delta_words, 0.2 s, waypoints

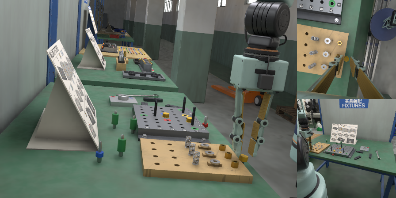R 297 303 904, 0 100 0, 100 0 10, 31. Camera 351, 2 22 98, 99 -10 0

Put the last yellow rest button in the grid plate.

R down 9 tipaway 0
